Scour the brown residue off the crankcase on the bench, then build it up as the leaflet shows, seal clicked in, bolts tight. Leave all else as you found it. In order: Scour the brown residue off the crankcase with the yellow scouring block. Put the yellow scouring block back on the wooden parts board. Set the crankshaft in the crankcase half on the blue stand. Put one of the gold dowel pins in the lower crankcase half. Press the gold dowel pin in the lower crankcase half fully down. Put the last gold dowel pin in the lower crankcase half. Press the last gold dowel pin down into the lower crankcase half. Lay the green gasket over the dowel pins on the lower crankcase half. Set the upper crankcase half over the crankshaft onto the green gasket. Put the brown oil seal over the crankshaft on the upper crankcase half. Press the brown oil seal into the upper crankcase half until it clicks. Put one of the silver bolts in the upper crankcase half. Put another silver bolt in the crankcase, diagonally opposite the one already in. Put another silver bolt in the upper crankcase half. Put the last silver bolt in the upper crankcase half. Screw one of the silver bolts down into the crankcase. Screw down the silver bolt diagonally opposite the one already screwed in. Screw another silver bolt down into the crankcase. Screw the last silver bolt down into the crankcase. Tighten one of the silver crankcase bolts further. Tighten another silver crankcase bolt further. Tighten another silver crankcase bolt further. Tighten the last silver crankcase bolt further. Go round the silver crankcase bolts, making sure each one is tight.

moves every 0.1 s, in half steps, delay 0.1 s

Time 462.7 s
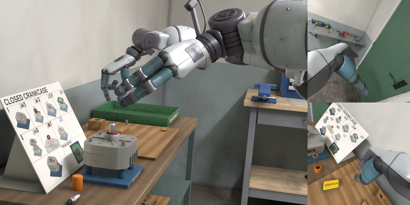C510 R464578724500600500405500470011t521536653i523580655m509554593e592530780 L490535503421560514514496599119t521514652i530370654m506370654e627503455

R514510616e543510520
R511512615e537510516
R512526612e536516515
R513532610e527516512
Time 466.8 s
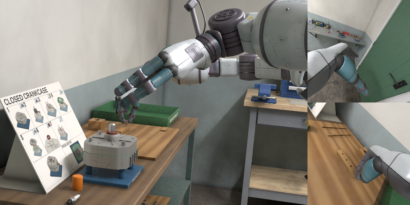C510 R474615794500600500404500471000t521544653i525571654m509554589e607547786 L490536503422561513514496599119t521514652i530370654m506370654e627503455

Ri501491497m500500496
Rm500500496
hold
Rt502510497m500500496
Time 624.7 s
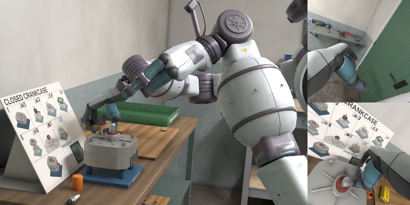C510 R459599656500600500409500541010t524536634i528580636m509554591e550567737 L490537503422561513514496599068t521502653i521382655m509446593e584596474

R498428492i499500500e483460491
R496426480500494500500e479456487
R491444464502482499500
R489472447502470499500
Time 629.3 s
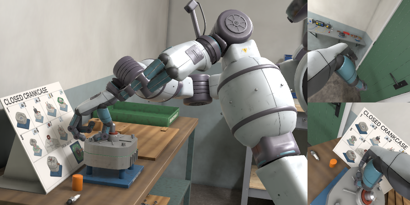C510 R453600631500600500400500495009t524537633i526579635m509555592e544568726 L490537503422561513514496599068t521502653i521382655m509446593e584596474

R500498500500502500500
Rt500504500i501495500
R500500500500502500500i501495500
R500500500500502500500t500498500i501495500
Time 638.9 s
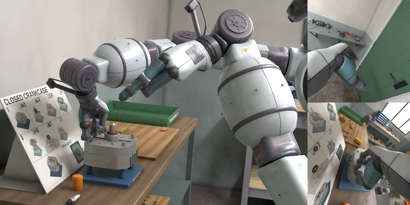C510 R456599629500600500546500589000t522543633i534569636m509556579e527527675 L490537503422561513514496599068t521502653i521382655m509446593e584596474

Rt507515492i497485490
hold
hold
Ri503486491
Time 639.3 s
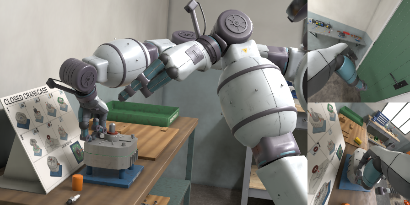C510 R455599630500600500546500589000t525543633i528570637m509556579e527527675 L490537503422561513514496599068t521502653i521382655m509446593e584596474

R500500500
hold
hold
hold
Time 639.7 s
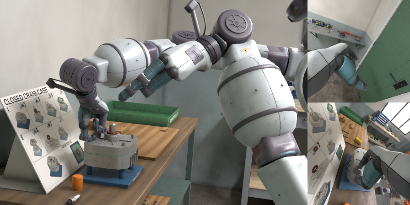C510 R456599629500600500546500589000t528543633i527570637m509556579e527527675 L490537503422561513514496599068t521502653i521382655m509446593e584596474

R498500501t501514493i503487492
R496502500500502500500t500507497i501494497
Rt500499500i499500500
R496502500500502500500i499501500
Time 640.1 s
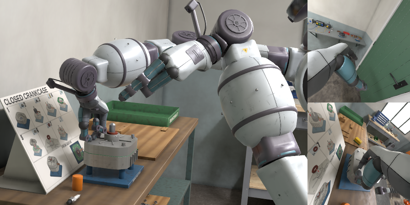C510 R455599629500600500547500589000t527543633i527570637m509556579e527527675 L490537503422561513514496599068t521502653i521382655m509446593e584596474

R496502500500502500500
R498500501500496500500t501498500i500501500
R501500502500462500500t501497500i500502500e501496531
R501500502500426500500t499494500i499507499m500499502e504502564
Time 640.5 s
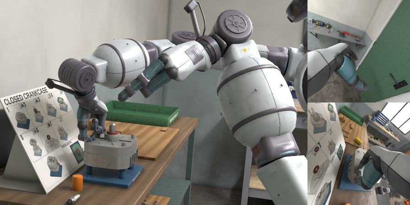C510 R455599630500600500544500590002t528541633i527571637m509556579e527527674 L490537503422561513514496599068t521502653i521382655m509446593e584596474

R501500502498404501500t498495500i499508499m500499507
R500498504498400501500t497497500i499506499e512456583
R498496505498400501500t498500500m500500507e518434582
R499498503500400500500t498501500m500500507e522456589
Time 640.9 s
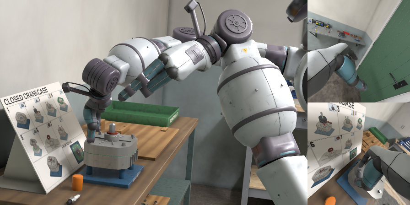C510 R455599630500600500480500598011t526536633i526579636m509555585e528524688 L490537503422561513514496599068t521502653i521382655m509446593e584596474

R499500503498400501500i500499500m500500507
R498500501497398499500t499501500
R497504504497400499500m500500502e531492602
R497500502496400500500
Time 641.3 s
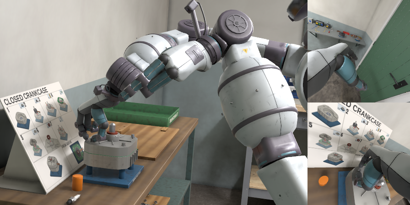C510 R454599630501600501421500562009t524537633i526579636m509555592e533517706 L490537503422561513514496599068t521502653i521382655m509446593e584596475

R498498501496400500500e538500598
R498496501496406500500t500501500i500498500
R498498501497440502500t500504500i501494500
R498502501496476500500
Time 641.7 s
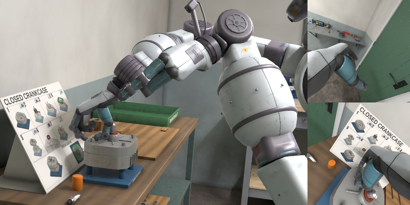C510 R454599631501600502400501500008t524538633i526578636m509555592e539517724 L490537503421561513514496599068t521502653i521382655m509446593e584596475

Rt500504500i501494500
R499502498497502499500t500503500i501494500
Rt500503500i501494500
R501500502500510500500t500503500i500499499e498490492
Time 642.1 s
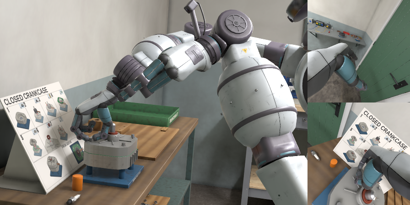C510 R454599630501600500400501496000t524542634i527571637m509555592e541518727 L490537503422561513514496599068t521502653i521382655m509446593e584596475

R503502501500544500500t500502498i500496497e485488465
R503502501502582499500t501507496i502491494m500500497
R503502498502606499500t502512493i503485492m500499496e463496409
R503500496503616501500t502514493i503484491
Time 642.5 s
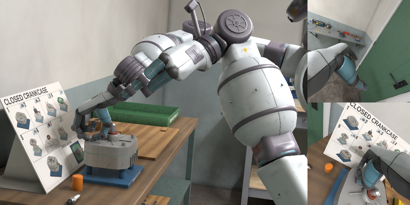C510 R454599631501600499406501533000t524543633i528570636m509555591e538517721 L490537503422561513513496599068t521502653i521382655m509446593e584596474

R503500496504618500500m500500496e460512378
R503500494503620498500t502514493i501484491m500500496
R501502493503620498500m500500496e470536380
R499502494503620498500m500500496e475560390
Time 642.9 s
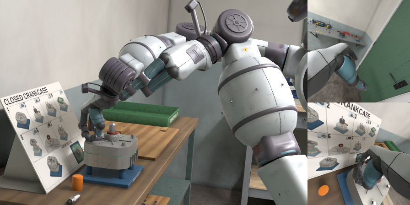C510 R455599631500600499460501592000t523544633i531569636m509554586e531520700 L490537503422561513513496599068t521502653i521382655m509446593e584595474

R499502494503620498500e482556393
R499504494503616496500t504512494i499485491m500500497e490518391
R497502495502582499500t502505498i499494497m500499500e495488418
R496502497502538499500t501500500i498501500m500500502
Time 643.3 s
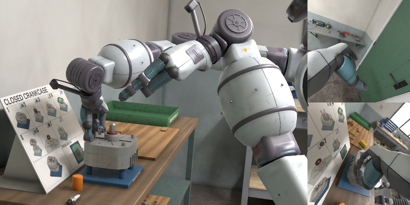C510 R456599630500600500539500592000t521544633i535567636m509554582e527528680 L490537503422561513513496599068t521502653i521382655m509446593e584595474

R496502500500510500500t501499500
Rt500498500i499501499
R498500501500502500500i500501500
R500500500t500497501i500502500
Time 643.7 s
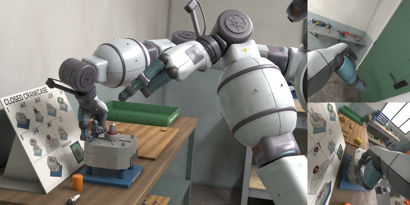C510 R455599630500600500547500589000t522542633i531570636m509554584e527527675 L490537503422561513514496599068t521502653i521382655m509446593e584596474

R500502500500470500500t501493501i499507500m500500502e499502523
R499502503500432500500t502492500i498508499m500500505e503504558
R500500504500406500500t502496500i497506499m500500506e506496581
R500496504498400501500t501500500i497503499m500500506e511458581
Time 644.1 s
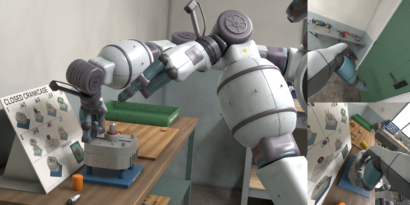C510 R455600630501600500519500598010t523535633i529577636m509554588e527527679 L490537503422561513514496599068t521502653i521382655m509446593e584596474

R501498502498400501500t501503500e516436578
R501498502498400501500
R499500503498400501500i499500500e523478599
R497500504497400499500m500500501
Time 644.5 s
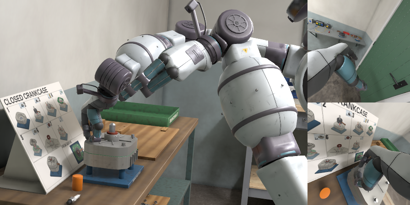C510 R455599630500600501451500587009t524538633i527579635m509554592e530518695 L490537503421560513514496599068t521502653i521382655m509446593e584596475

R497500504497400499500e531490602
R497498502496400500500
R498500501496400500500e537498596
R497500499496402500500i500499500
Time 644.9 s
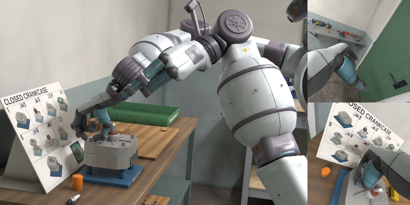C510 R454599631501600501406501534008t524538633i526579635m509554593e536516715 L490537503422561513514496599068t521502653i521382655m509446593e584596475

R497498502497432502500t500504500i501496500
R498500501496470500500i501495500
Rt500504500i501495500
R499502498497502499500t500503500i500495500
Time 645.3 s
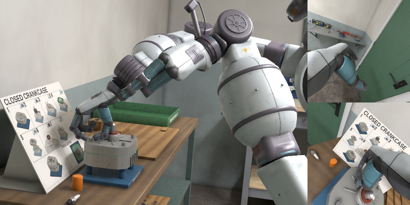C510 R454599631500600501400501495003t524541633i527575635m509554593e540518727 L490537503422561513514496599068t521502653i521382655m509446593e584596475

Ri500495500
R501502502500506500500t500499500i500495500
R501502502500536500500t500499500i500499500e488488470
R503502501502574499500t500505497i501494496m500500498
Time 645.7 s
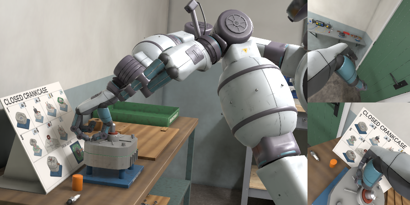C510 R454599631501600500400501499000t524542633i527571636m509554593e541518727 L490537503422561513514496599068t521502653i521382655m509446593e584596475

R503500496502602499500t501512494i502489493m500499496e463490409
R504504495502614499500t502514493i503487492
R503502496503620501500i502489494m500500496e459512381
R503502496504620500500t503513495i502488494m500500496
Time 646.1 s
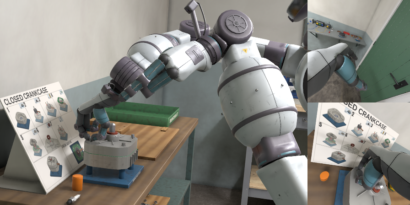C510 R454599631501600498424502564000t523544631i528569634m509553589e535517712 L490537503422561513513496599068t521502653i521382655m509446593e584596475

R502502495503620498500i502488494m500500496e468536381
R499502494503620498500t504514494i503487493m500500496
R499502494503620498500m500500496
R497504495503618498500e487528390
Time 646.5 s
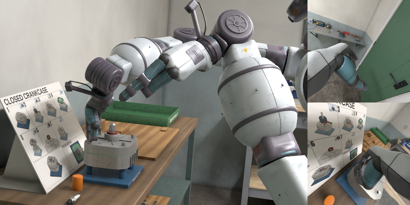C510 R455599630500600499496501600000t523545632i531569635m509554584e528524691 L490537503422561513513496599068t521502653i521382655m509446593e584596474

R496504497503590496500m500500496e497492412
R496502497503546498500
R496502500502514499500
Rt505514494i497486492m500502499
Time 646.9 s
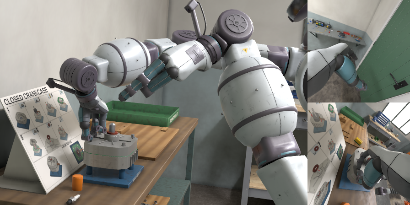C510 R455599629500600500546500589000t523546632i533568635m509554580e527526675 L490537503422561513513496599068t521502653i521382655m509446593e584595474

hold
R498502501
hold
R498502501
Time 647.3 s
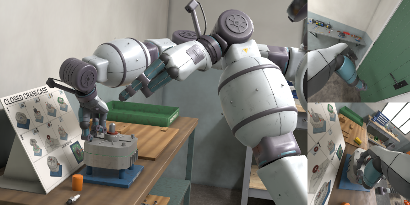C510 R455599629500600500546500589000t523546633i533568636m509555579e527526674 L490537503422561513514496599068t521502653i521382655m509446593e584596474

Rt506514493i497485491m500500499
R500500500
hold
hold
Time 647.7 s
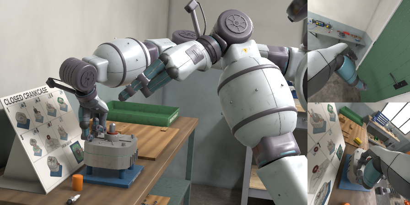C510 R455599629500600500546500589000t523545633i531569636m509556578e527526675 L490537503422561513514496599068t521502653i521382655m509446593e584596475

hold
R498504501t505513493i499486491
R497506502500502500500t503506497i499493496
Rt500499500i501500500
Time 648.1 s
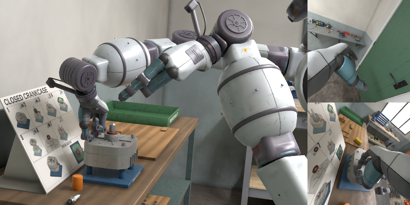C510 R455599629500600500546500589000t524545633i530569636m509555578e527526675 L490537503422561513514496599068t521502653i521382655m509446593e584596475

Ri501500500
R498506501499502498500t500499500i501501500
R498504501499496498500t500499500i500501500
R498504501500462500500t500498500i500502500e501502531
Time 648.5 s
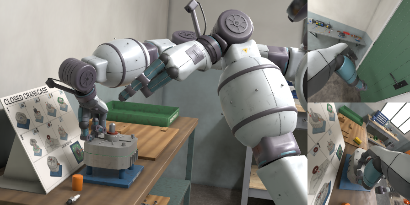C510 R455599630501600500547500588000t523544633i531570636m509555578e527527674 L490537503422561513514496599068t521502653i521382655m509446593e584596475

R499502503498426501500t501494500i500508500m500499502e502504565
R499502503498404501500t501491501i497512500m500499507
R498500505498400501500t501494500i497512500m500499511e512452578
R499498503500398500500t500499501i496504500m500500510
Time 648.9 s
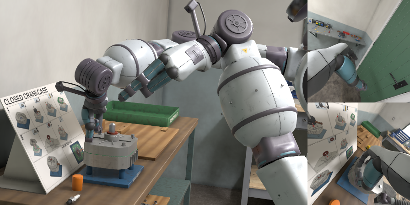C510 R455600630501600500498500600009t524537633i530579636m509554583e528526684 L490537503422561513514496599068t521502653i521382655m509446593e584596475

R501498502498398501500t500502500i497498500m500500507
R501502502498400501500m500500504
R496498505498400501500
R497498504497400499500e533490605
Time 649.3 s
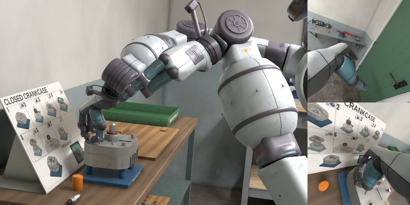C510 R454600630501600501434500575009t524538633i526579635m509554592e531518701 L490537503422561513514496599068t521502653i521382655m509446593e584596475

R498500501496398500500e535494600
R498498501496398500500
R497494499497406502500t500499500i500498500e536508585
R498500501497440502500t500502500i500495500
